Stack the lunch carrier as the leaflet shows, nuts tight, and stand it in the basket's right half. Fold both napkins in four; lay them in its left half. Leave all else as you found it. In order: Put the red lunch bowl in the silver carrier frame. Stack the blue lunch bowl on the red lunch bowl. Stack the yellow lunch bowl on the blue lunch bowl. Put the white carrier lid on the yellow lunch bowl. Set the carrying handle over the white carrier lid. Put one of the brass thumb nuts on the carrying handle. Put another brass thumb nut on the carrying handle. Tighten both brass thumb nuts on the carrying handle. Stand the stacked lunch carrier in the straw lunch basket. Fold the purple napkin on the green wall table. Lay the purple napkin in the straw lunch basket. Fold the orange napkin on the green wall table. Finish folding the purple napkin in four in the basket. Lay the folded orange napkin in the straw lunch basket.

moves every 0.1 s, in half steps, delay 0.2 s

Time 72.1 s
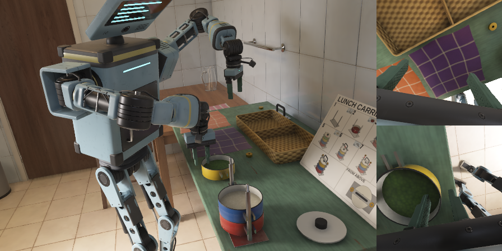C521 R497645512500600500402500481034e455565452 L543602593500600501451500413110e513516658

R500518500
hold
hold
R500500500500500500466
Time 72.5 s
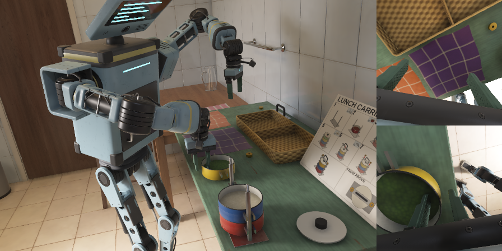C521 R497649512500600500402500480034e455567452 L543602593500600501451500413110e513516658

hold
hold
hold
hold
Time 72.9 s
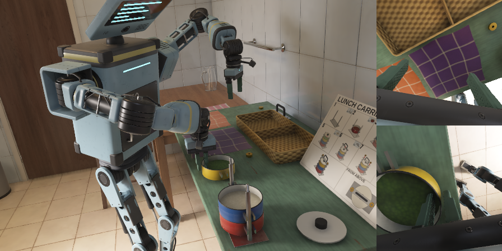C521 R497649512500600500402500480004e455567452 L543602593500600501451500413110e513516658

hold
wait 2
R500478500
R500456500
R509438491e498458490
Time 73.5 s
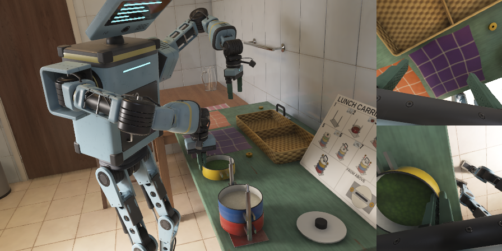C521 R497649512500600500402500481003e455567452 L543602593499600501451500413110e513517658

R513432480e492454487
R529432456e485460479
R543440434e479468477
R548446424e481474479
